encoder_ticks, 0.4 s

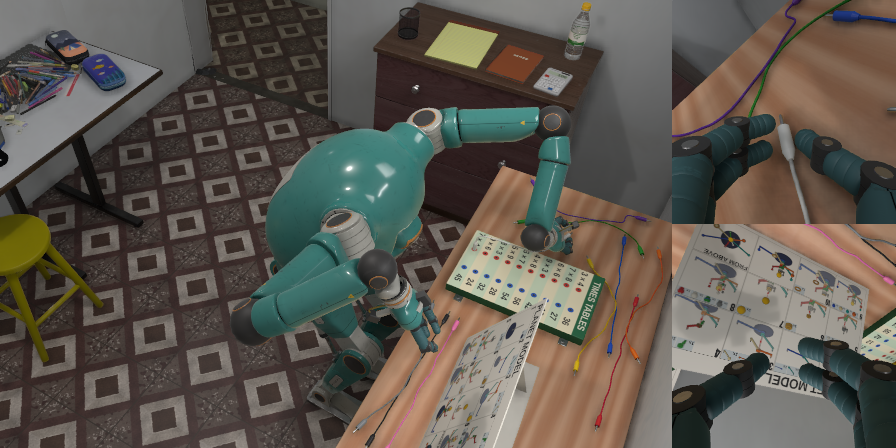R joints 150 131 -79 123 117 -94 -90, 368 -398 1080, 46 21 -86, -49 87 -5, 22, tips 0 -20 145, 12 19 147, -12 19 147. L joints 131 49 -129 110 -111 94 37, 522 319 789, 28 79 -55, 68 -57 -47, 15, tips 0 17 144, 12 -15 146, -12 -16 146. Torso joints 356. Base. Camera 562 -1157 2193, -33 61 -72, 88 48 0
3758,3535,1150,3447,3374,975,1029,22,0,-20,145,12,19,147,-12,19,147,3544,2608,581,3302,790,3123,2465,15,0,17,144,12,-15,146,-12,-16,146,356,0,0,2048

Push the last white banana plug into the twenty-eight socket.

3757,3532,1150,3447,3374,975,1030,22,0,-20,146,12,19,147,-12,19,147,3517,2598,576,3285,773,3110,2474,5,0,12,146,12,-8,146,-12,-10,146,356,0,0,2048
